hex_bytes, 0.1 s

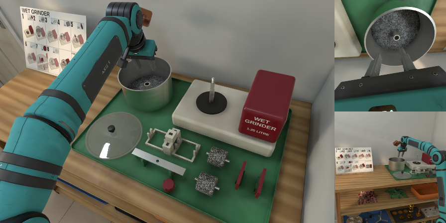R -128 488 654, 8 95 30, -97 0 25, 45. Base. Camera 667, -8 75 66, 99 10 0

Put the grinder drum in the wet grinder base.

7D184185080080080096B800800800
